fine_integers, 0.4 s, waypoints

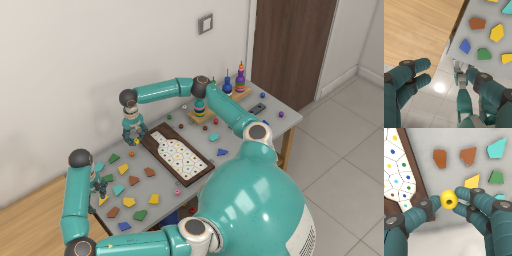R 568 -108 199, 0 1 -100, 48 88 1, 13, tips 0 -16 145, 12 16 146, -12 13 146. L 476 240 252, 0 0 -100, 0 -100 0, 45, tips 0 32 146, 12 -30 147, -12 -30 147. Base. Camera -272 726 1434, 39 -58 -71, -86 -51 -4
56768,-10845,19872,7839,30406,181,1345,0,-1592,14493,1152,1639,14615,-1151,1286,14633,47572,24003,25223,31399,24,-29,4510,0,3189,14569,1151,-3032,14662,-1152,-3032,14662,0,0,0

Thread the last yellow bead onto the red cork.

58889,-14554,25553,7851,30389,149,0,0,-601,14106,1152,892,14360,-1152,546,14352,47567,24005,25221,31400,21,-32,4592,0,3179,14573,1152,-3051,14702,-1151,-3051,14702,2,2,0
